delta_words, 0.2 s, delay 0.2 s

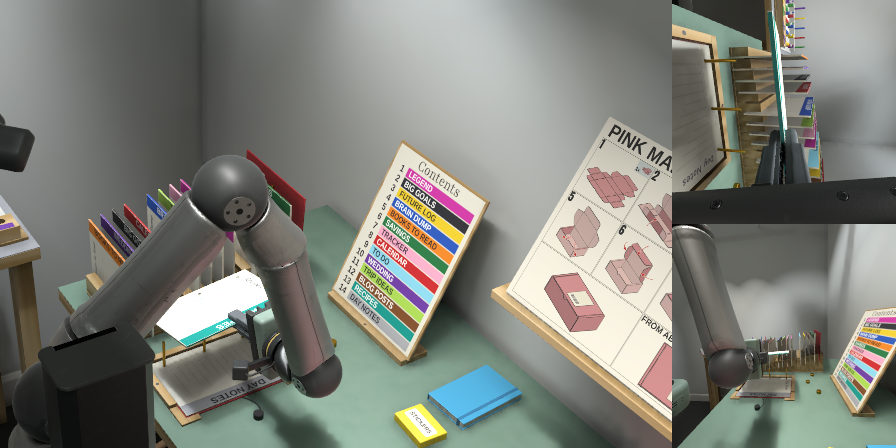R -95 1123 1424, -60 20 78, -16 -98 12, 2. Camera 1282, 3 54 84, 100 -6 0

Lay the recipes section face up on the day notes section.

R right 3 down 72 near 3 tipaway 1 cw 4 tipleft 4 close 2
